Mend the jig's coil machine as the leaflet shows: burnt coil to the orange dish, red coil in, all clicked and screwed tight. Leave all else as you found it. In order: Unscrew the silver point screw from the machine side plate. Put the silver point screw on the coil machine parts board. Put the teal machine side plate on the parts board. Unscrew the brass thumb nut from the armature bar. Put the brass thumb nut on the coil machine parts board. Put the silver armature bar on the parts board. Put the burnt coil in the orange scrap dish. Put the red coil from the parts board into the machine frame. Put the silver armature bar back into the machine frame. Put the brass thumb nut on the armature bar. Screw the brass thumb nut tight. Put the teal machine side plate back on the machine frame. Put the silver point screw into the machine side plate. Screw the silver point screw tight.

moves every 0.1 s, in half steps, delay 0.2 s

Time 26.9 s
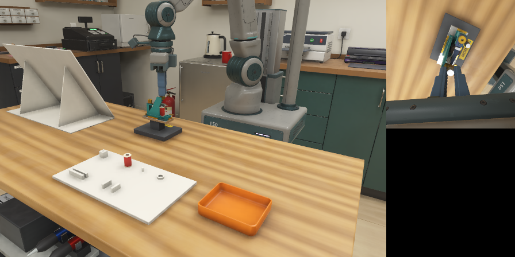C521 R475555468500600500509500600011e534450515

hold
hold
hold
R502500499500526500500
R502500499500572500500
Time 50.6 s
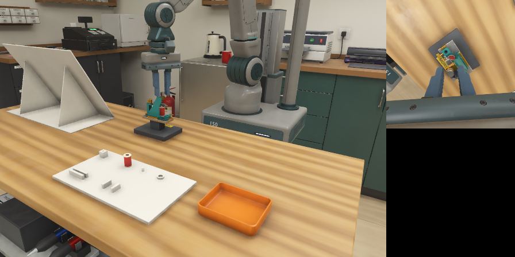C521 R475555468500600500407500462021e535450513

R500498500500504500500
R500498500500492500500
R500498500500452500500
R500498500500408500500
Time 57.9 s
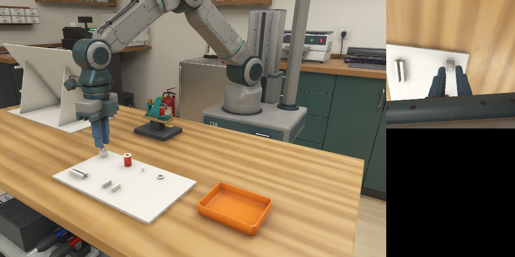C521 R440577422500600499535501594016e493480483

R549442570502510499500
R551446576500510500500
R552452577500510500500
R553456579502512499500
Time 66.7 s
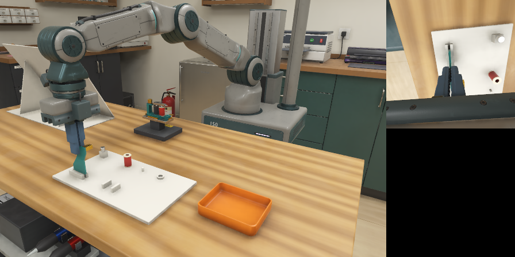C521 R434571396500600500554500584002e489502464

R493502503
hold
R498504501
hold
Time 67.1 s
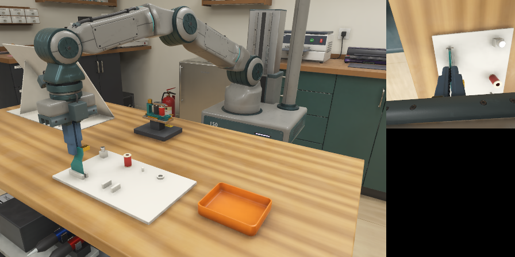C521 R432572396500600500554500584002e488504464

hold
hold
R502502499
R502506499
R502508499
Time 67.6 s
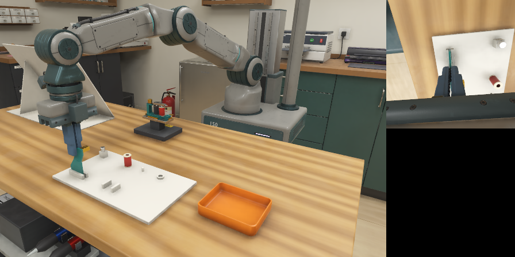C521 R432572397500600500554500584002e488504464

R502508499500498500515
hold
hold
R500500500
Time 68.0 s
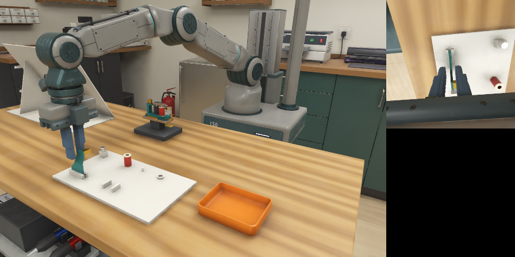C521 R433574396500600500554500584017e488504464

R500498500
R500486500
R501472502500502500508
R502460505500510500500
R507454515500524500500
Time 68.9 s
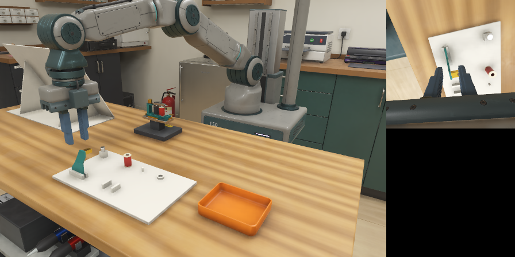C521 R434564400500600500570500572025e491496467

R529480564499608498500
R528482567501608497500
R526486567502608499500
R527488565502608499500
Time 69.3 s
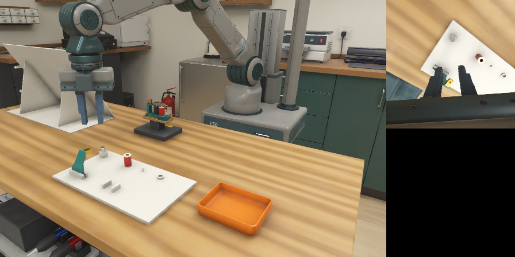C521 R440558413500600499600500504025e499479476

R529488564500608500500
R527488565500608500500
R528490567502608499500
R528492567501606497500
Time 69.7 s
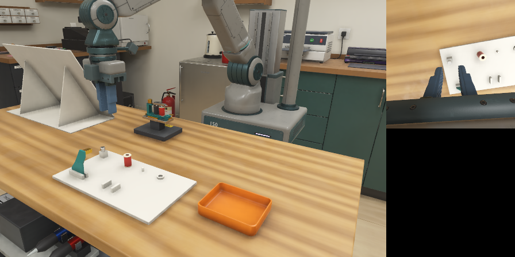C521 R445556427500600499572500431025e509469482

R527492565499606498500
R527492565502608499500
R529494564502608499500
R527496565502608499500
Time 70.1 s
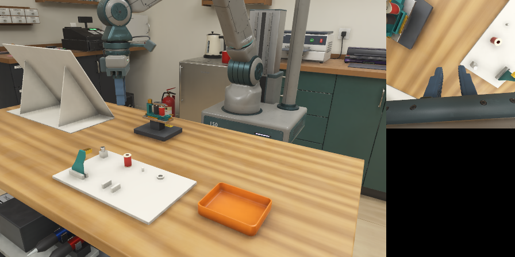C521 R451553443500600499491499400025e521460489

R528496567500608500500
R528498567500608500500
R527500565502606499500
R526504563502606499500
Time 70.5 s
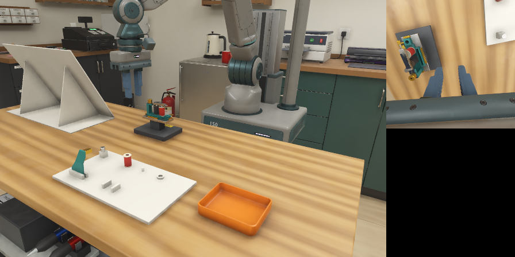C521 R456553456500600499429499430025e527456494

R526506558500598500500
R523508551500586500500
R515510537502560499500
R507512521502534499500
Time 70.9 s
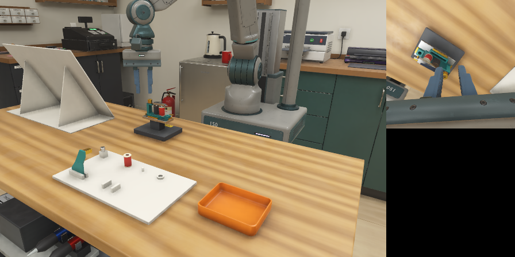C521 R462553469500600499400500499025e533453501

R504510509500516500500
hold
hold
hold
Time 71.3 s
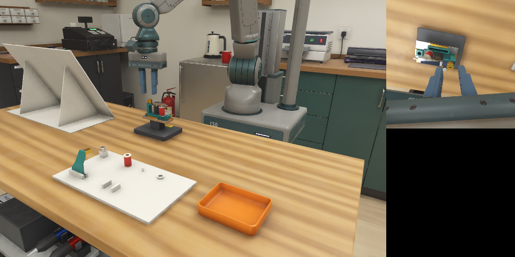C521 R464556475500600499404500530025e534452503

R500512500
R500522500
R500526500
R500522500
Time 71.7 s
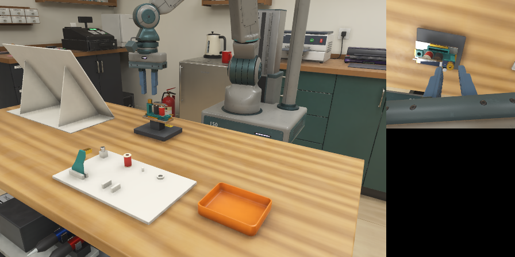C521 R464557475500600499405500530025e534452502

R500514500
R500504500502500499474
hold
hold
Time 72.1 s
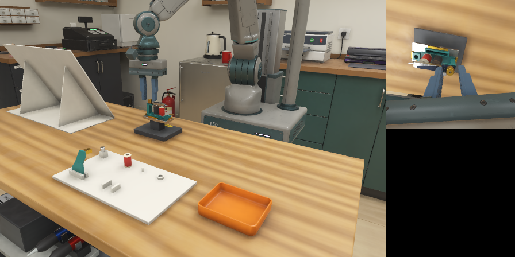C521 R464561475500600500404500530025e533453500

hold
R498500501498494501500
R498500501498458501500
R498500501500416500500
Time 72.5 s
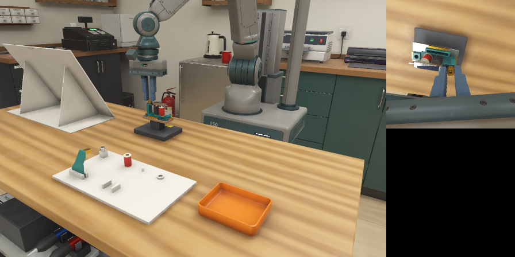C521 R464561475500600500404500529012e533453499

R498500501500392500500
R498500501500382500500
R498500501500378500500
R498500501500378500500
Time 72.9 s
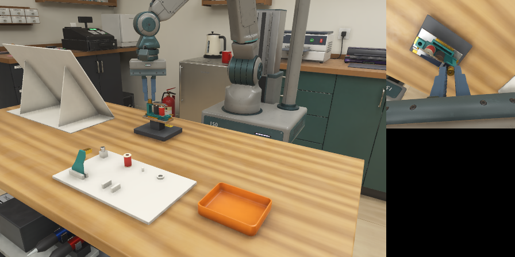C521 R464561475500600500402500479012e532453502

R498500501500378500500
R497500499500378500500
R497500499500378500500
R497500499500378500500
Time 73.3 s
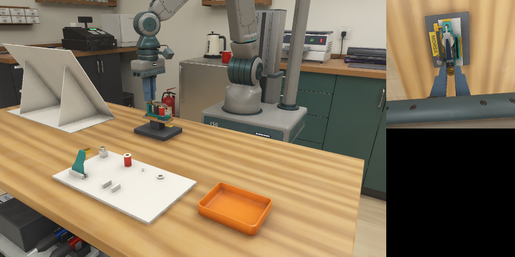C521 R464561475500600500455500411012e530452504

R497500499500378500500
R497500499500378500500
R497500499500378500500
R497500499498378501500
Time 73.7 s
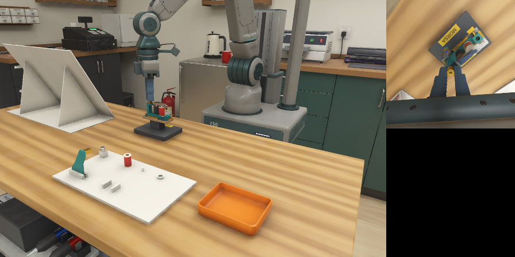C521 R464561475500600500541500409012e529452506

R497500499498378501500
R497500499500378500500
R497500499500378500500
R499498498500378500500
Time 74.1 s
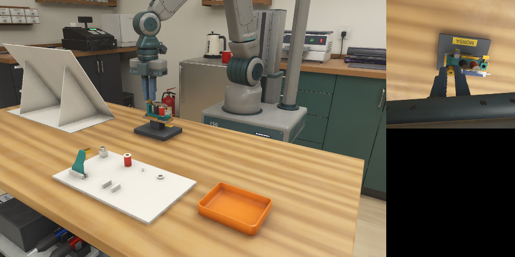C521 R464561475500600500597500475012e528452508

R499498498500378500500
R499498498499380498500
R499498498499386498500
R499496498500398500500
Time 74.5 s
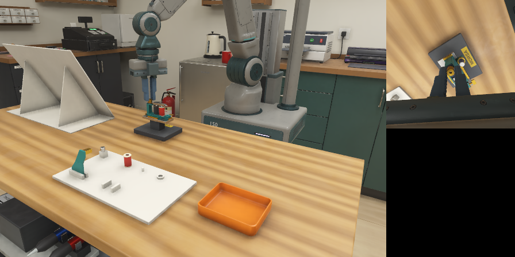C521 R464561475500600500580500560012e527452510

R499496498500438500500
R499496498500478500500
hold
hold
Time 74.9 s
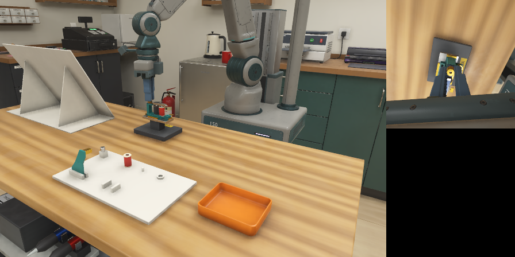C521 R464561475500600500522500598012e527452511

R499496498500500500511
hold
hold
hold
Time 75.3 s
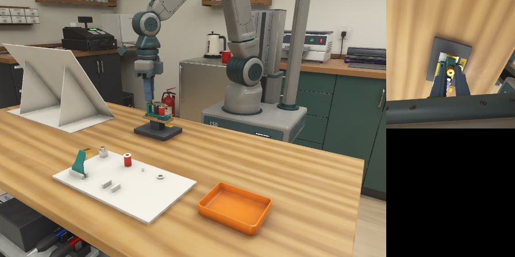C521 R464561475500600500521500598012e527452511

R501500502500528500500
R501500502500574500500
R500500500500606500500
R500500500500618500500
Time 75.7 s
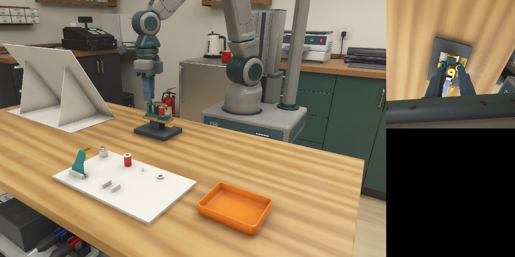C521 R464561475500600500535500594023e527452511

R500500500500620500500
R500500500500622500500
R500500500500622500500
R500500500500620500500
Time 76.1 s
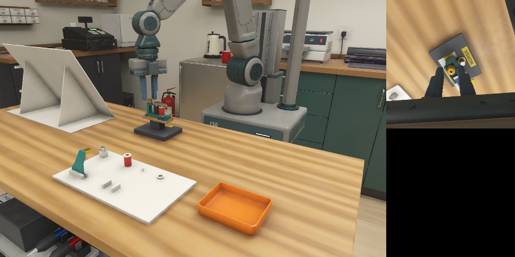C521 R464561475500600500590500544023e528452510

R500500500500620500500
R500500500500622500500
R500500500502622499500
R500500500502620499500
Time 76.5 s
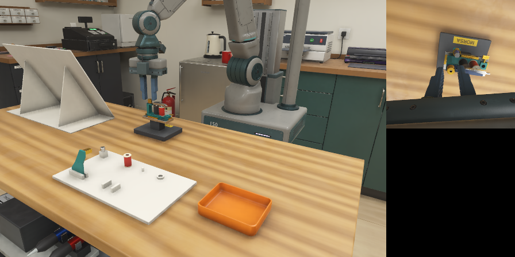C521 R464561475500600500591500458023e529452508

R500500500500620500500e509500485
R500500500500620500500
R500500500500620500500
R500500500500620500500
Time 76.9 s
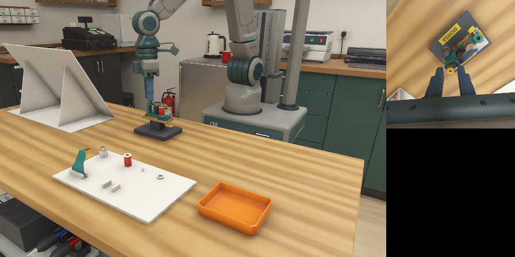C521 R464561475500600500523500403023e530452506

R500500500500622500500
R500500500500622500500
R500500500500620500500
R500500500500618500500
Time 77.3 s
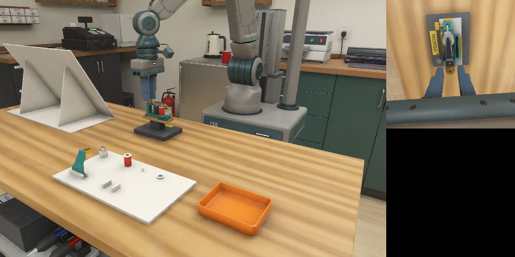C521 R464561475500600500430500428023e531452503

R500502500500592500500
R500504500500546500500
R500504500500512500477
hold
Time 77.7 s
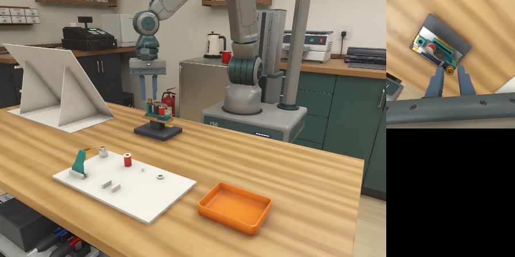C521 R464561475500600499401500490023e532452501

R500502500
hold
R498502501500474500500
R498502501500428500500
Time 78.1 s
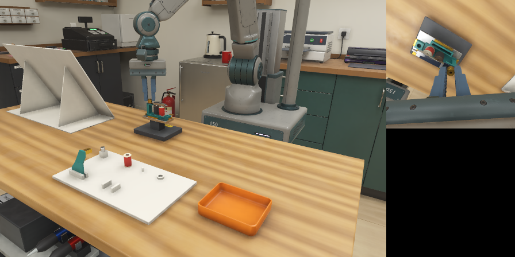C521 R464561475500600500400500495012e532453501

R498502501500392500500
R498502501500380500500
R498502501500378500500
R497502499500378500500
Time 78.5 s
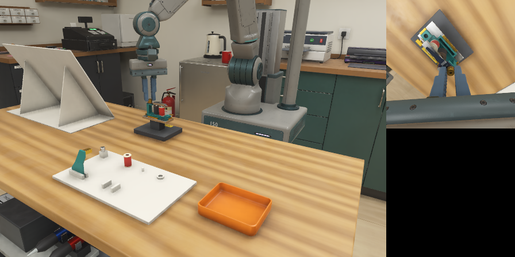C521 R464561475500600500412500453012e531452502

R497502499498376501500
R497502499498376501500
R497502499498378501500
R497502499500378500500
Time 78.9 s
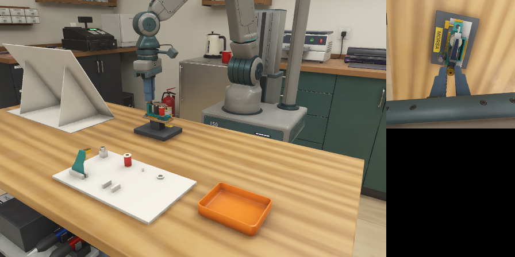C521 R464561475500600500482500402012e530452505

R497502499500376500500
R497502499498376501500
R497502499498378501500
R497502499498378501500
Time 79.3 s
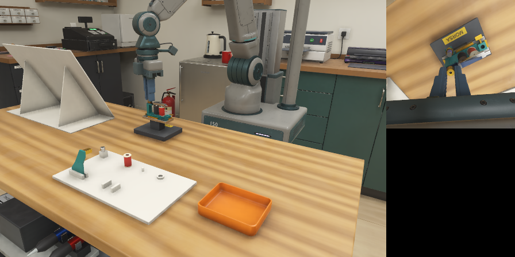C521 R464561475500600500573500432012e528452507

R497502499500376500500
R497500499500376500500
R497500499500378500500
R497500499500378500500
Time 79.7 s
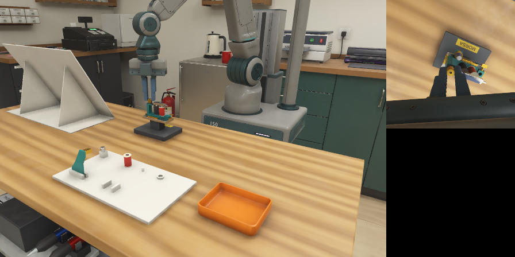C521 R464561475500600500600500503012e528452509

R499500498500378500500
R499498498500378500500
R499498498500406500500
R499498498500454500500
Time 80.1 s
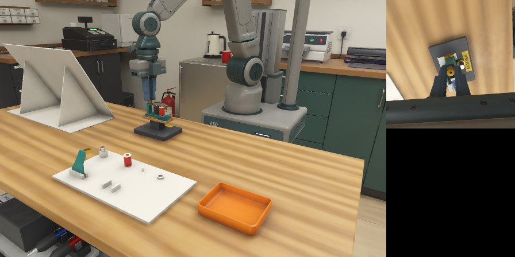C521 R464561475500600500560500580012e527452510

hold
hold
R499498498500500500510
hold
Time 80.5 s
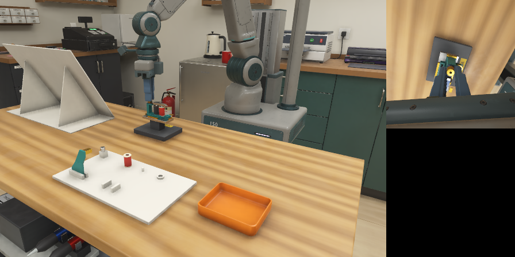C521 R464561475500600500521500598012e527452511

R500500500
hold
R501500502500508500500
R500498500500548500500
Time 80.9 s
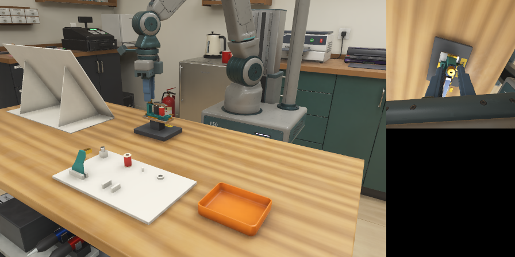C521 R464561475500600500521500598022e527452511

R500498500500592500500
R500498500500616500500
R500500500500620500500
R500500500500622500500
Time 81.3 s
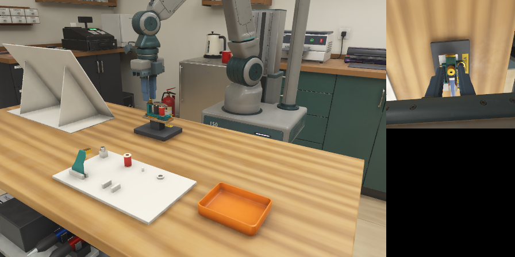C521 R464561475500600500562500579022e527452511

R500500500500622500500
R500500500500620500500
R500500500500620500500
R500500500500620500500
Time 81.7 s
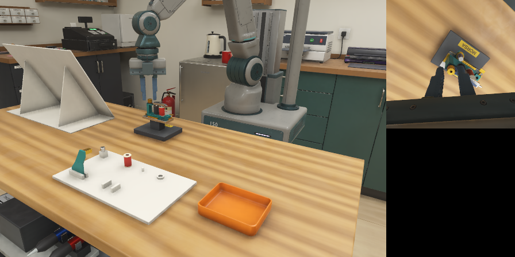C521 R464561475500600500600500501022e528452509

R500500500500622500500
R500500500502622499500
R500500500502620499500
R500500500500620500500
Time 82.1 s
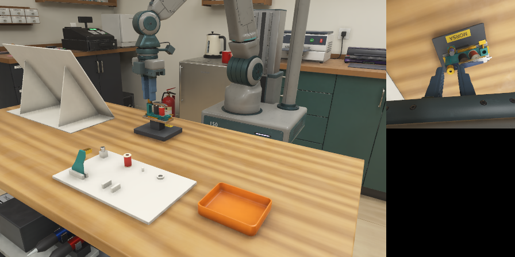C521 R464561475500600500554500416022e529452507

R500500500500620500500
R500500500500622500500
R500500500500622500500
R501500502500620500500
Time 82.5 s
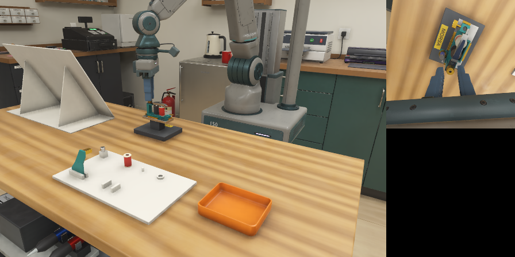C521 R464561475500600500479500402022e530452506

R500500500500620500500e510502483
R500500500500620500500
R499500498500610500500
R500504500502570499500
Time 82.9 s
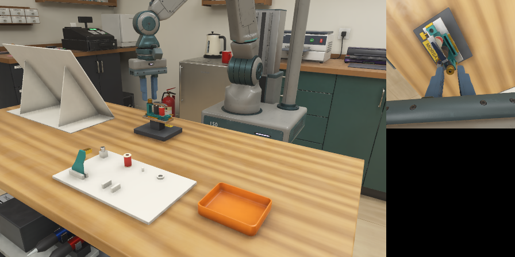C521 R464561475500600500411500455022e531452503

R500506500502526499477
R500504500500504500500
hold
hold
